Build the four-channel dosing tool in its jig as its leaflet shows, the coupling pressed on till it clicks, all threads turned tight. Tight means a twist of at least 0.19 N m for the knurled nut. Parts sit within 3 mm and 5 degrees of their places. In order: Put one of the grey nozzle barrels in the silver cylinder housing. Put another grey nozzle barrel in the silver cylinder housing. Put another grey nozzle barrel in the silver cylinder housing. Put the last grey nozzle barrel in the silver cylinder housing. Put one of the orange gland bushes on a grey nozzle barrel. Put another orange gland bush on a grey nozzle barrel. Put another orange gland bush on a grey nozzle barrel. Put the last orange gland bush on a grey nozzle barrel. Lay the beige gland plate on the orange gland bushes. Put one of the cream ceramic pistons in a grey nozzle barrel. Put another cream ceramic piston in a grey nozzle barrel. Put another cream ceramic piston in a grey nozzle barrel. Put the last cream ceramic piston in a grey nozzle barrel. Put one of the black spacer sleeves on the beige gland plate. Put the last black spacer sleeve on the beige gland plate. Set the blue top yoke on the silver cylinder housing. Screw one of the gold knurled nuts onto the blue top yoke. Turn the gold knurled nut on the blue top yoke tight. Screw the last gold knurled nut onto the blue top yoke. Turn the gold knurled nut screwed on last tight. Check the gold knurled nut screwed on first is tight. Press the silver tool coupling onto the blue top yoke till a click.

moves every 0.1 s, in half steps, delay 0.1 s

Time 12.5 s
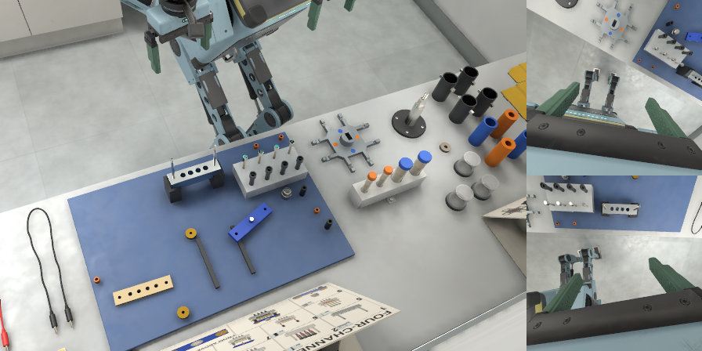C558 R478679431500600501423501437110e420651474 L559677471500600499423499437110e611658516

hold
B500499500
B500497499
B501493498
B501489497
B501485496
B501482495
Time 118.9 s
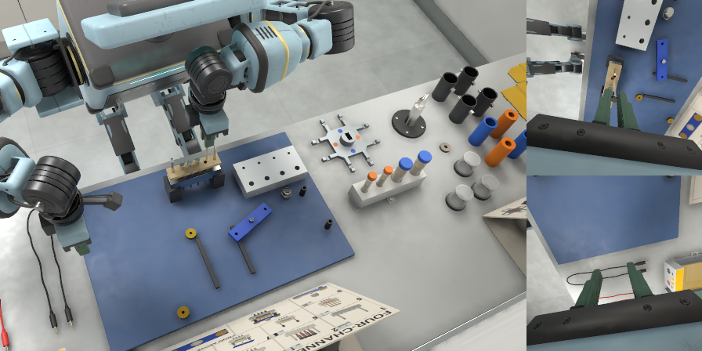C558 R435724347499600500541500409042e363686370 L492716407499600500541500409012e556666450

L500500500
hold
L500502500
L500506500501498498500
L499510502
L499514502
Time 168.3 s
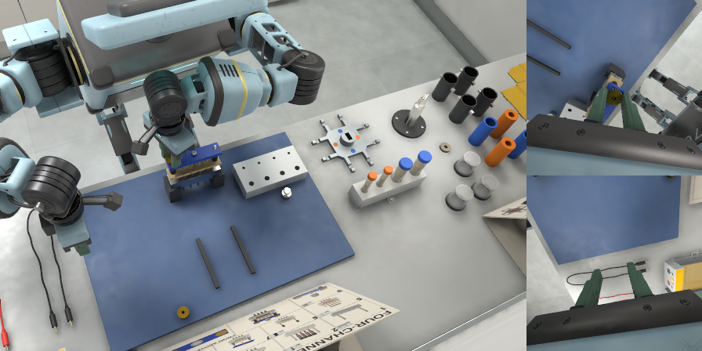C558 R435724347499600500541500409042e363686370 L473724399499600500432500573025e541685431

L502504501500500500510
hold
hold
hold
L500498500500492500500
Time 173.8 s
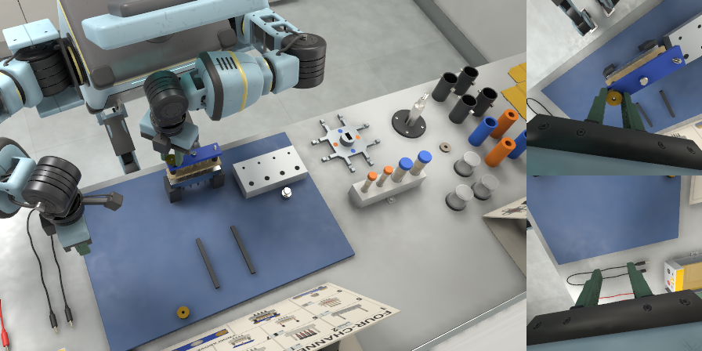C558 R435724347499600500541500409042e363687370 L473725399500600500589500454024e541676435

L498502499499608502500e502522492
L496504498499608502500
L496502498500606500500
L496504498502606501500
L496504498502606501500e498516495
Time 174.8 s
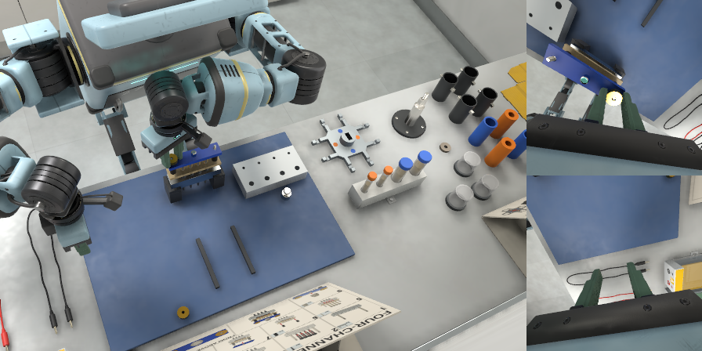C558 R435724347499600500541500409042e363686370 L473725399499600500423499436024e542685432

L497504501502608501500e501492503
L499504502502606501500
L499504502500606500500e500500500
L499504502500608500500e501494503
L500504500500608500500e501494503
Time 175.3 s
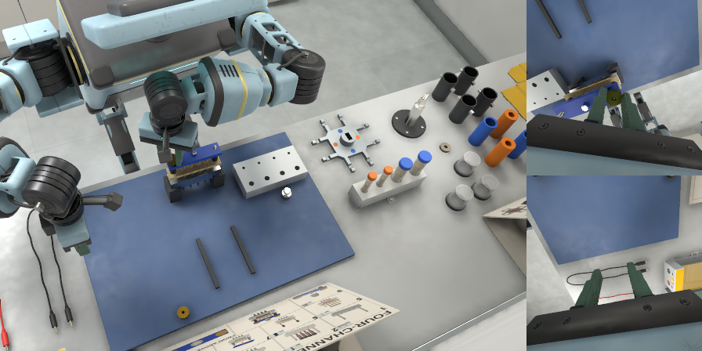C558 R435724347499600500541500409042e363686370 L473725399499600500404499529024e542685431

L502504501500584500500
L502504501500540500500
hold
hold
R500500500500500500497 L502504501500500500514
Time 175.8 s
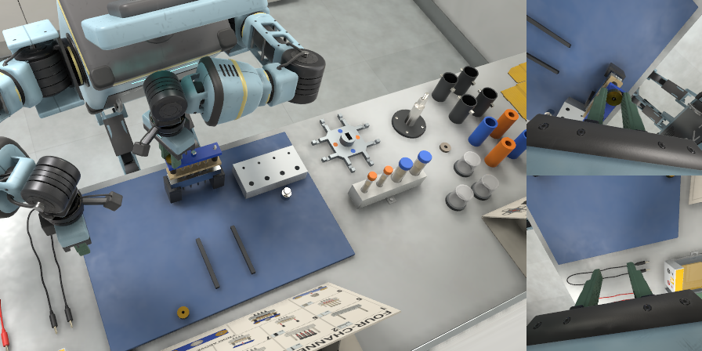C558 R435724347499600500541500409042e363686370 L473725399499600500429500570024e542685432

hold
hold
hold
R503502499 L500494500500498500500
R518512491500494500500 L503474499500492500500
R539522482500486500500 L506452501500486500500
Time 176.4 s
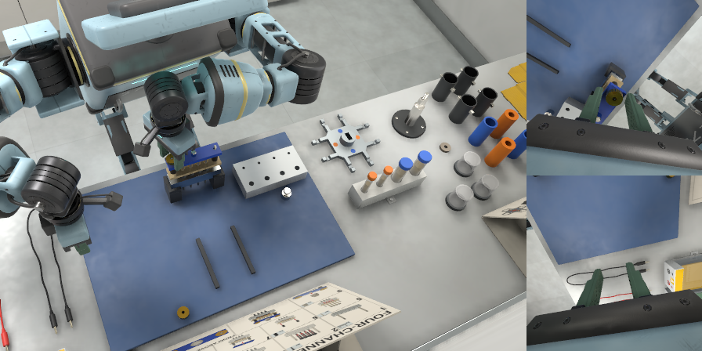C558 R435724347499600500541500409039e363686370 L473725399499600500429500570038e542685432

R561534471500476500500 L521436502500476500500
R575542465500468500500 L541430504500464500500
R583546462500462500500e579506474 L564444507502460501500e538462536
R583546462500462500500 L579468510502462501500e554462549
R583546462498462499500 L587490512500462500500e561474552
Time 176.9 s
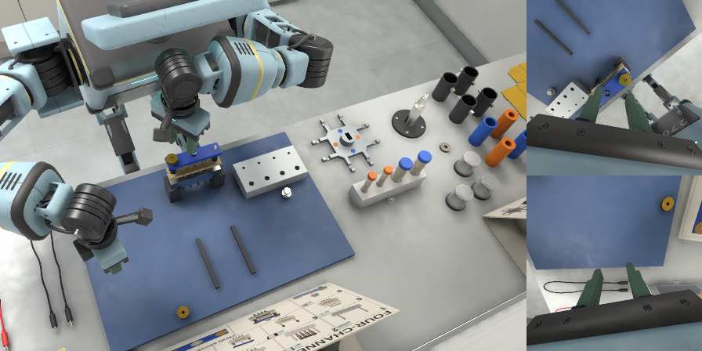C558 R451733339499600501561501421039e378688364 L481710399499600500413499550038e546676437

R581548461498462499500 L587506510500460500500e562496549
R582548460500462500500 L590516509501460498500e562510546
R582550460500462500500 L590520509501462498500e559514547
R580552463498462499500 L587520510500462500500e555512549
R575552465498464499500 L587520510500462500500
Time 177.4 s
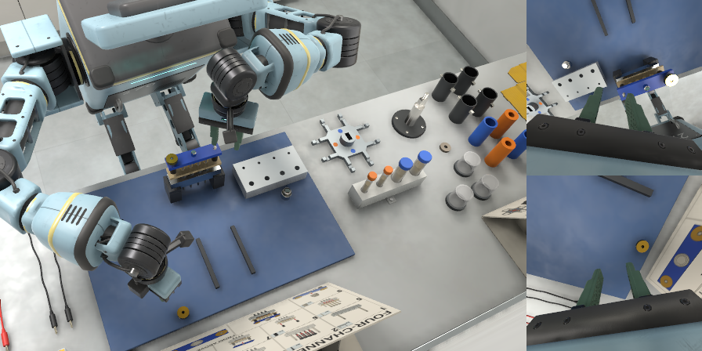C558 R473746329499600501585502447039e403693361 L505711402499600500401499516038e563675450

R554548474498472499500 L587520510500462500500
R533540484498484499500 L589520511501460498500
R514522491 L587518510501460498500
L587518510500462500500
R498500499 L589520511500462500500e531514548
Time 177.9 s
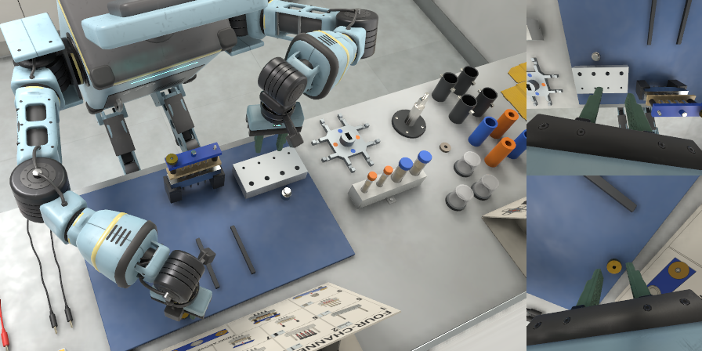C558 R485757323499600500594501466039e419700362 L529716404499600500402499479038e575680463

L589520511501462498500e528514546
L587520510501460498500e523514542
L586520509500462500500e521516541
L572516509500470500500e517512536
L555512507498480499500
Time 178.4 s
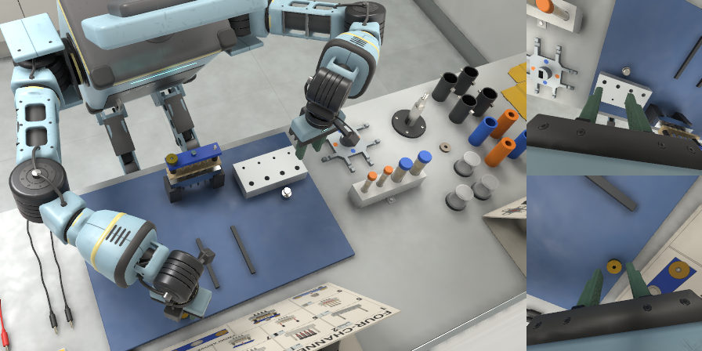C558 R485757323499600500594501466039e418700362 L553722407499600500416499446038e583684476

L530506502498490499500
hold
hold
hold
hold
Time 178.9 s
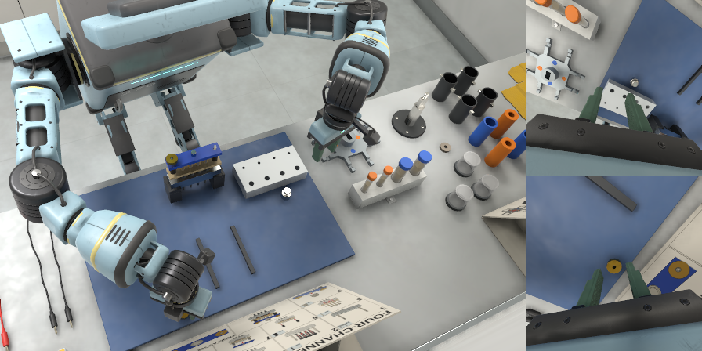C558 R485757323499600500594501466039e418700362 L560723408499600499422499438038e585685479

R502510501500498500500
R500520500
R500526500
R500522500
R500514500
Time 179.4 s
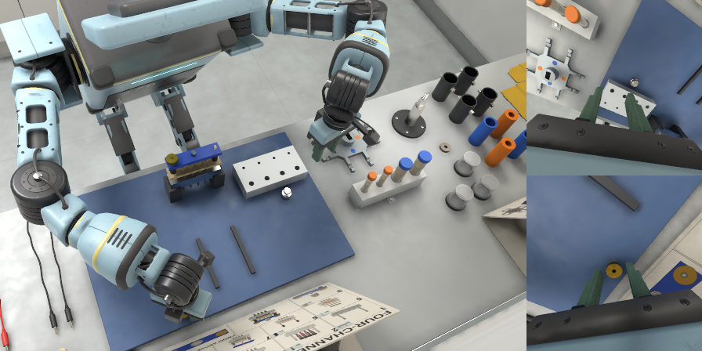C558 R485761323499600500594501467039e418702362 L560723408499600499421499438038e585685479

hold
hold
hold
R500498500500500500478
hold
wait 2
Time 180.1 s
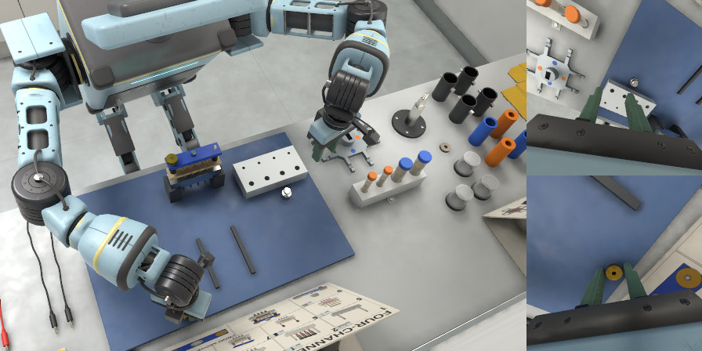C558 R485762323499600500594501467025e418703362 L560723408499600499421499438038e585685479

hold
hold
R500490500500498500500
R501470503500494500500
R502446513500484500500e497470501
R504430527500474500500e490460502
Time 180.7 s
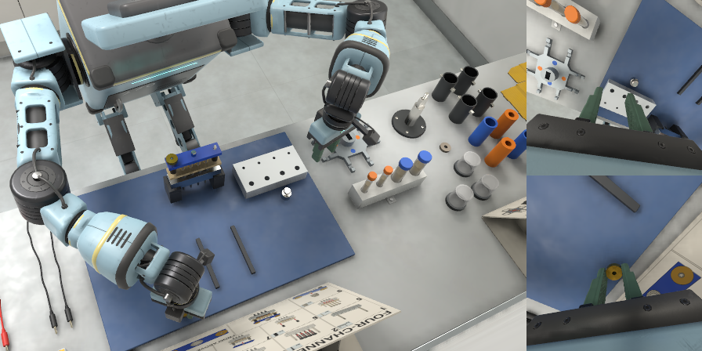C558 R485758324499600500595501470025e418701362 L560723407499600499421499438038e585685479

R505424541500466500500e486458501
R507430556502464501500e487464502
R508438565502464501500e487468502
R510446571500464500500e486466504 L500500500
R510454575500464500500
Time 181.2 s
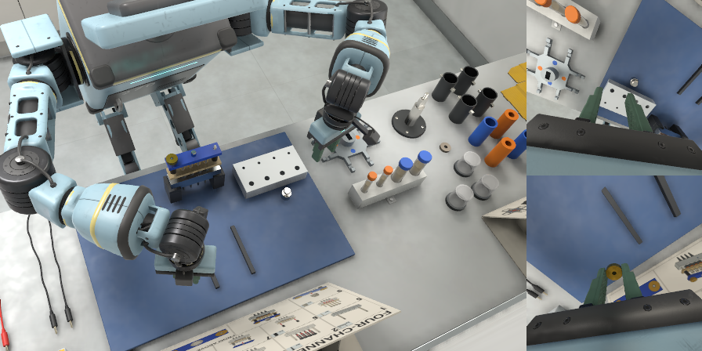C558 R487740337499600500600501501025e415691362 L560723407499600499421499438038e585685479

R511458578502464501500
R511456578502464501500
R510460580500464500500
R510460580500464500500
R511458578502464501500e512472511
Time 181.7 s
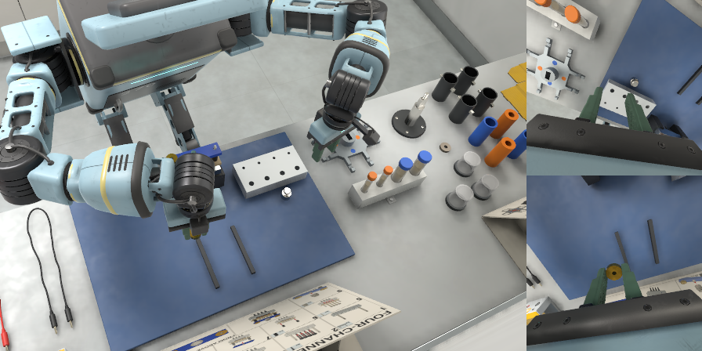C558 R490728358499600499594501534025e414685364 L560723408499600499421499438038e585685479

R511458578502464501500
R510458580500464500500
R510460580500464500500
R511460578502464501500
R513460579502464501500e526474518
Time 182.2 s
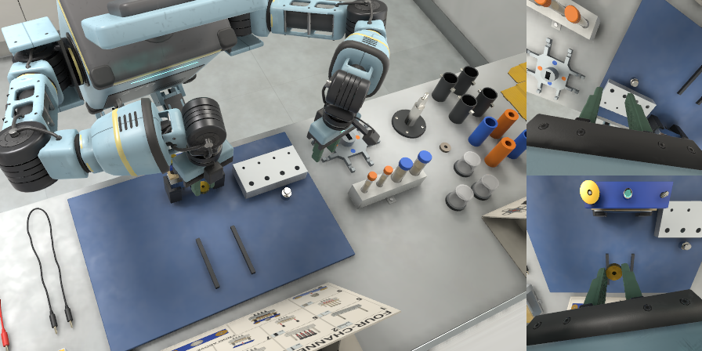C558 R493717380499600499577501564025e418678367 L560723408499600499421499438038e585685479

R512460581500464500500e527472521
R511466583500464500500e532476521
R511478583502464501500e534484520
R512502576502464501500e533496515
R509536564500464500500e529518504
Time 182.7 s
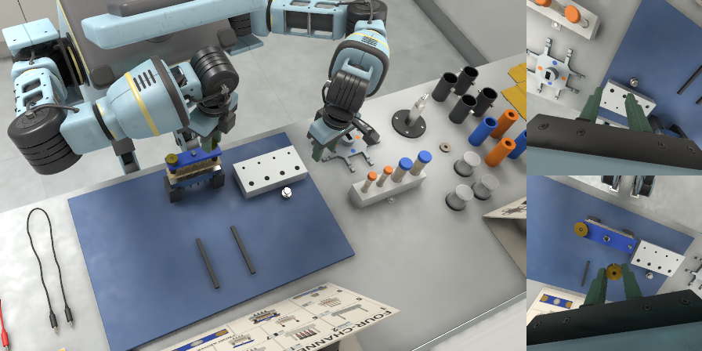C558 R496709401499600500552501586025e426672372 L560723408499600499421499438038e585685479

R504556543500470500500e518526496
R503554520501480498500
R502538505
R500518500500498500500
hold
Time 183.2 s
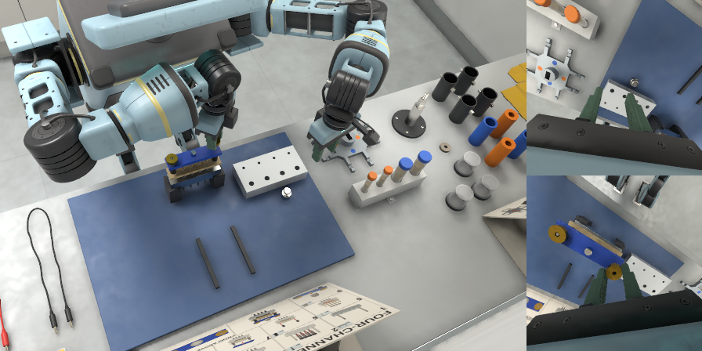C558 R497721409499600500534500594025e431677372 L560723407499600499421499438038e585685479

hold
R502502501
R502508501503500499500
R503514499
R501516498
R500514500
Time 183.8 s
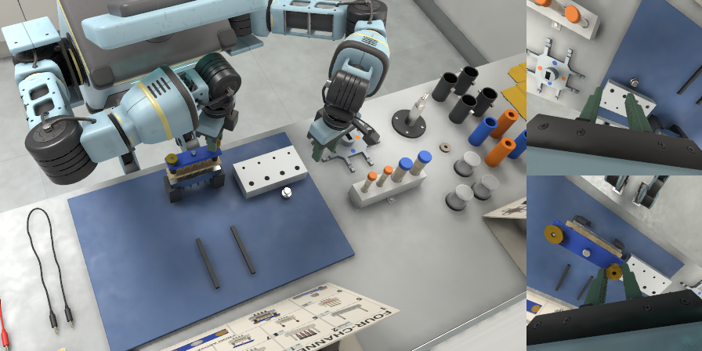C558 R498722409499600501534499594025e431679371 L560723408499600499421499438038e585685479

R500510500498506499500
R500506500500546500500
R500502500500588500500e495478506
R500502500500610500500e491468509
R500502500500614500500
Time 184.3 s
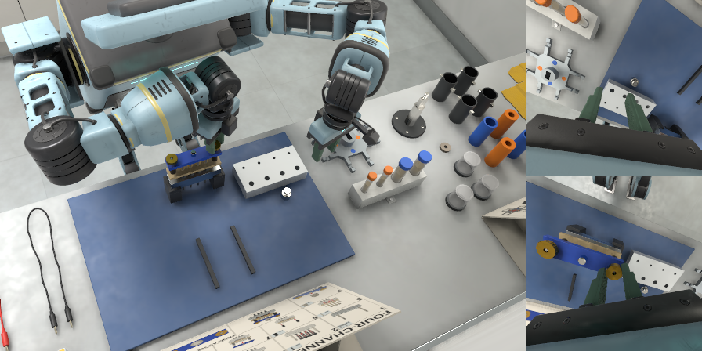C558 R498724410500600500562500578025e431678371 L560723408499600499421499438038e585685479

R500502500502612501500e493468512
R502502501502612501500
R502502501500612500500e494466515
R502502501500612500500
R502502501500612500500e493466517
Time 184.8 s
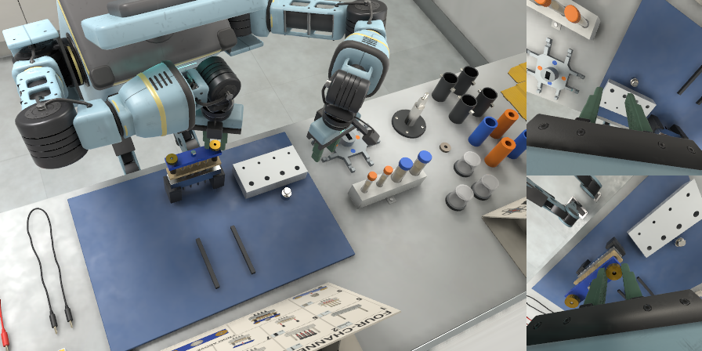C558 R498724409500600500599500486025e428669374 L560723408499600499421499438038e585685479

R502502501500614500500
R502502501502614501500e496466520
R502502501502612501500
R502502501500612500500e496464525
R502502501500612500500
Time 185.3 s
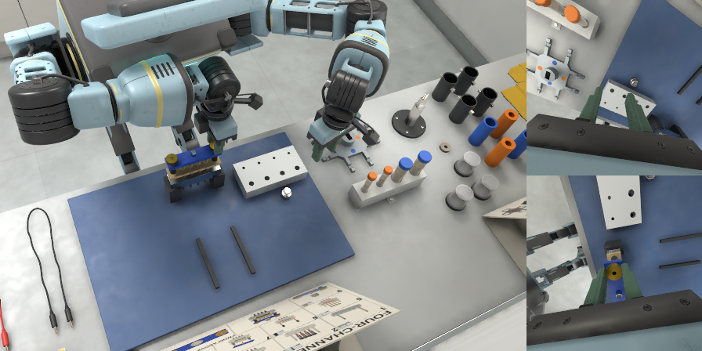C558 R498724409500600500537500407025e427660379 L560723408499600499421499438038e585685479

R502502501502612501500e498462530
R502502501502612501500
R502502501500608500500e501482516
R502502501500604500500e499494506
R502502501500602500500e500496504
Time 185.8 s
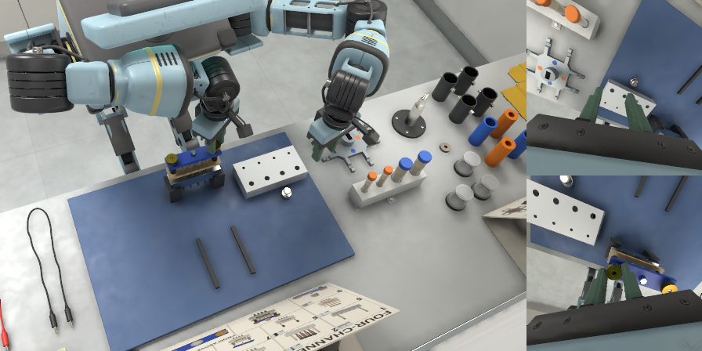C558 R498724409499600500439500421025e426652386 L560723408499600499421499438038e585685479

R500502500500602500500e500502500
R500502500500602500500e499502497
R500502500500602500500e501502498
R500502500500602500500e501502498
R500504500500602500500
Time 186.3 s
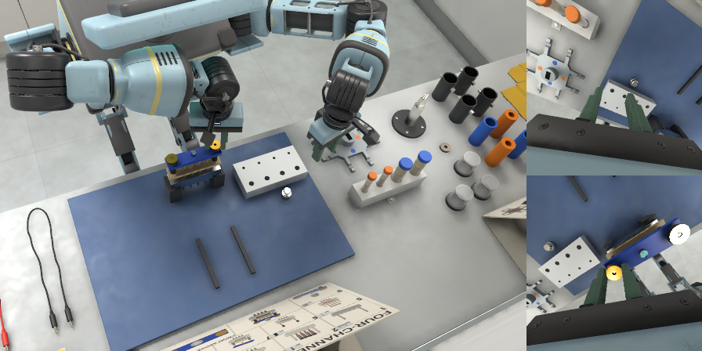C558 R498724409500600500400500503025e426651386 L560723408499600499421499438038e585685479

R500504500502590501500
R500502500500552500500
R500502500500518500500
hold
hold
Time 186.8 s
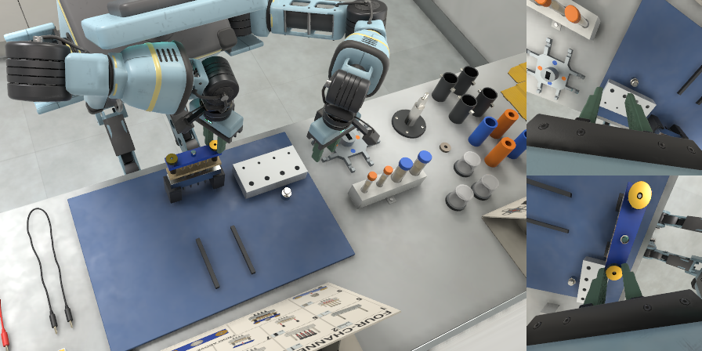C558 R498724409500600500420500560025e425649389 L560723408499600499421499438038e585685479

R500504500500498500510
R500504500500498500509
R500502500
hold
R499498502500486500500e502512488
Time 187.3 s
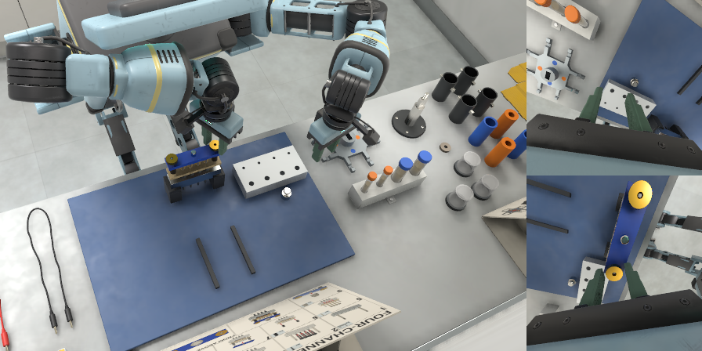C558 R498725409500600500420500560034e425649389 L560723408499600499421499438038e585685479

R500498500500446500500e506556449
R501500498500408500500e512598422
R500502496500394500500e516604431
R499500497500392500500
R500498500500390500500
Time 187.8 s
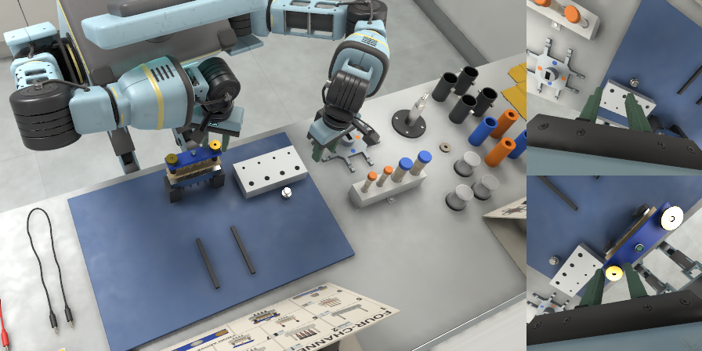C558 R498725409500600501400499507034e427665376 L560724407499600499421499438038e585685479

R502498501500390500500e508528489
R500502500498390499500
R500502500498390499500
R500500500500392500500e505514496
R500498500500394500500
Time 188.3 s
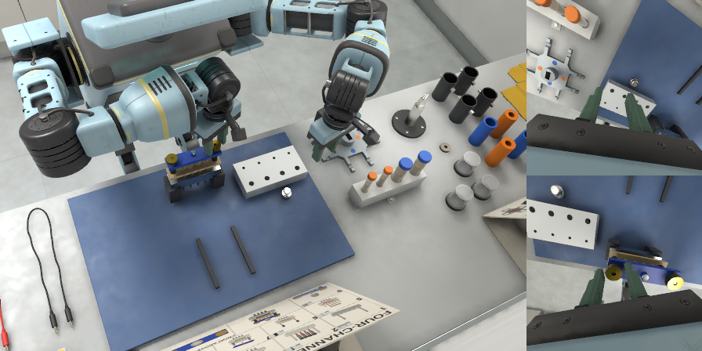C558 R498725409500600500442500419034e430675372 L560723408499600499421499438038e585685479

R500498500500392500500e505516496
R500502500500390500500
R500500500500390500500
R500500500500390500500e509524496
R500500500498390499500
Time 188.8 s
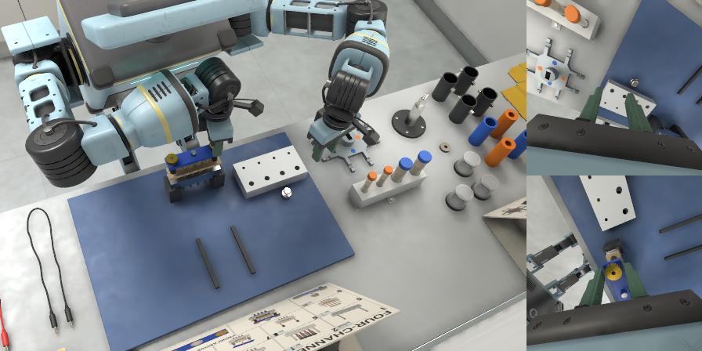C558 R498724409500600501538501407034e431681371 L560723408499600499421499438038e585685479

R500500500498390499500
R500500500500390500500e508520497
R500500500500388500500
R500500500500388500500
R500500500500390500500e502500501
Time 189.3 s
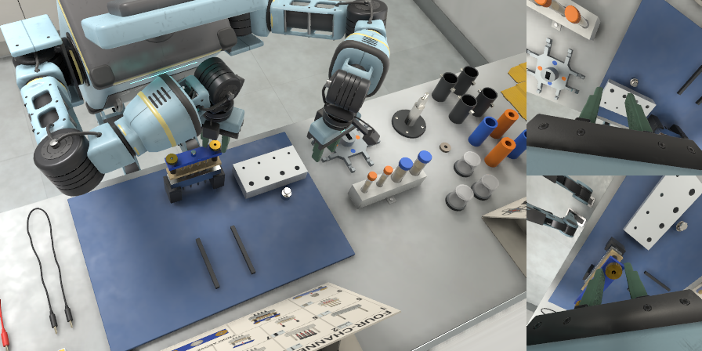C558 R498724409500600501599500484034e433687370 L560723408499600499421499438038e585685479

R502500501498392499500e497490501
R500498500498394499500
R500500500500394500500e504510500
R500502500500396500500e497494501
R500500500500394500500e497492501
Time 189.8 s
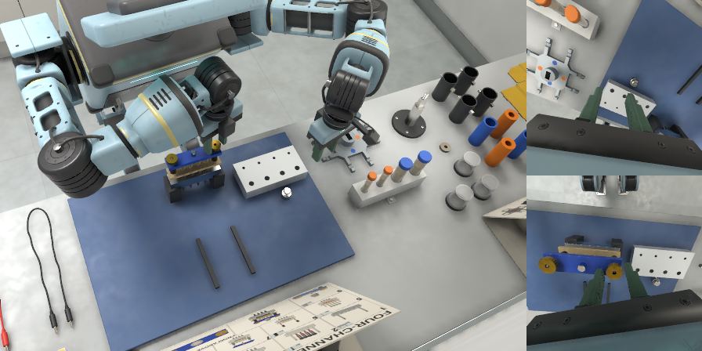C558 R498724409499600500567500575034e434688370 L560724408499600499421499438038e585685479

R500498500500396500500
R500500500500430500500
hold
R500500500500496500500
hold
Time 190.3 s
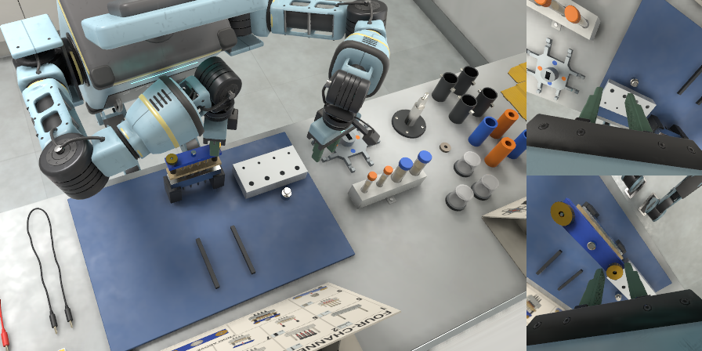C558 R498724409499600500503500600034e434689370 L560723408499600499421499438038e585685479

R500500500500500500466
hold
hold
hold
R500500500500506500500e496492500
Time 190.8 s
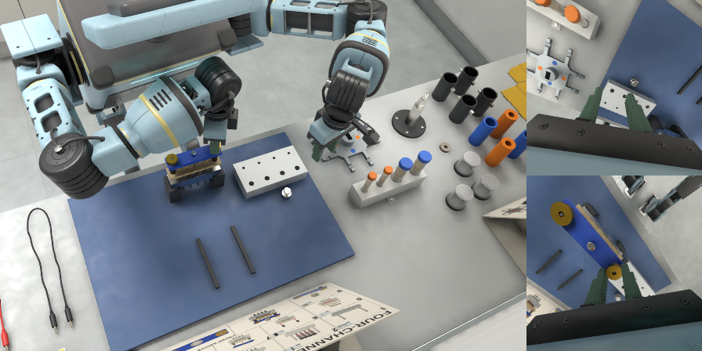C558 R498724409499600500502500600024e434689370 L560723408499600499421499438038e585685479

R500500500500542500500e486462504
R500500500500584500500
R500500500500606500500e488464505
R500500500500610500500
R500500500500612500500e490470506
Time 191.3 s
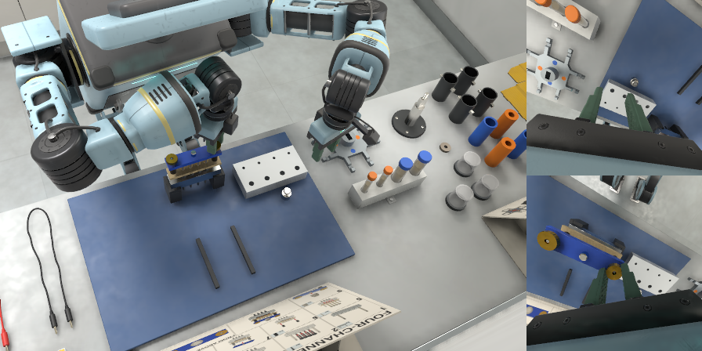C558 R498724409499600500551500586024e432682371 L560723408499600499421499438038e585685479

R500500500500612500500
R500500500500610500500
R500500500500608500500
R500500500500608500500
R500500500500610500500
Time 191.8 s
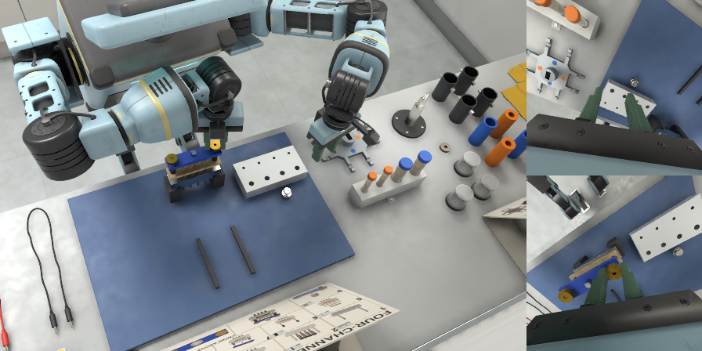C558 R498724409499600500600501501024e430676372 L560723408499600499421499438038e585685479

R500500500500612500500e491474509
R500500500500612500500
R500500500500612500500e491466513
R500500500500612500500
R502502501500612500500e492464519
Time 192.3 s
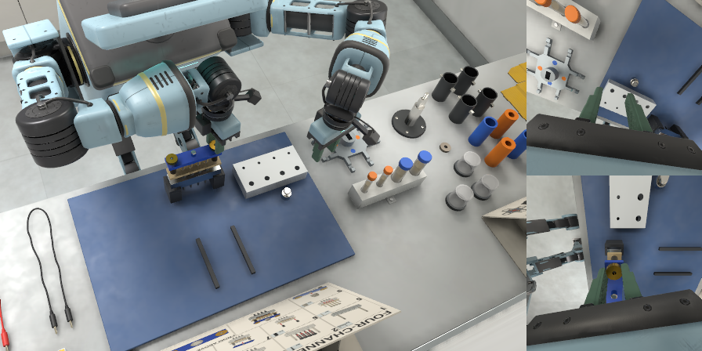C558 R498724409499600500552501415024e428669375 L560723408499600499421499438038e585685479

R502502501500612500500
R501502503500612500500e493464521
R501502503500610500500
R501502503500610500500e494464524
R502502501500612500500
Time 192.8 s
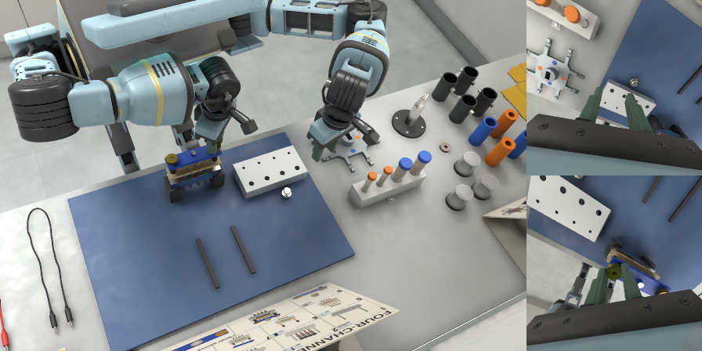C558 R498724409499600500453500412024e427659380 L560723407499600499421499438038e585685479

R502502501500608500500e496464529
R500502500500604500500e499478520
R499502502500602500500e500496504
R500502500500602500500e500504496
R500502500502604501500
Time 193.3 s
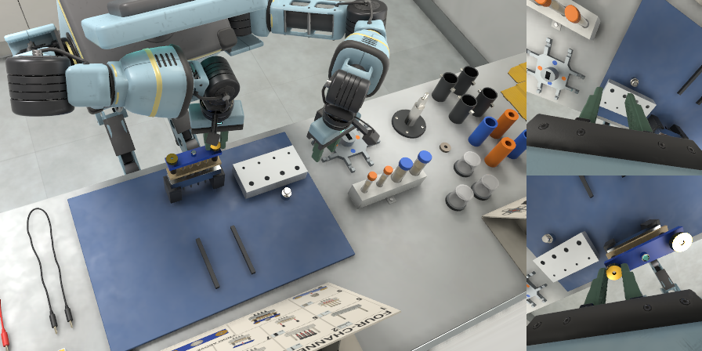C558 R498724409500600500400500491024e426653385 L560723408499600499421499438038e585685479

R502502501502608501500
R501502503500588500500
R499502502500546500500
hold
hold
